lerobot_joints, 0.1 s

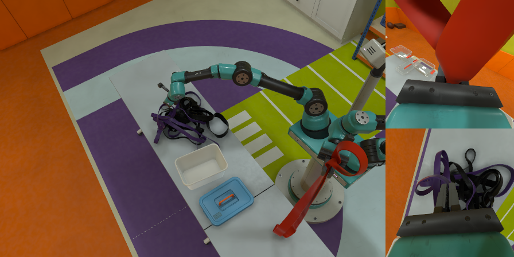R joints 36 47 42 147 -52 34, 698 -763 248, 25 -46 -85, -88 -47 -1, 3. L joints -33 4 83 84 -59 72, 561 226 761, 90 44 -4, 44 -90 0, 11. Camera 1119 397 1805, -24 -49 -84, -82 57 -10
{"right_j1.pos": 36.1, "right_j2.pos": 46.8, "right_j3.pos": 41.8, "right_j4.pos": 146.6, "right_j5.pos": -52.4, "right_j6.pos": 34.4, "right_grip.pos": 4, "left_j1.pos": -33.5, "left_j2.pos": 3.7, "left_j3.pos": 83.1, "left_j4.pos": 84.1, "left_j5.pos": -58.9, "left_j6.pos": 72.1, "left_grip.pos": 12}

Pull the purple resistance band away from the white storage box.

{"right_j1.pos": 36.9, "right_j2.pos": 49.3, "right_j3.pos": 41.4, "right_j4.pos": 147.4, "right_j5.pos": -52.7, "right_j6.pos": 35.1, "right_grip.pos": 0, "left_j1.pos": -33.5, "left_j2.pos": 3.7, "left_j3.pos": 83.0, "left_j4.pos": 84.1, "left_j5.pos": -59.0, "left_j6.pos": 72.0, "left_grip.pos": 7}
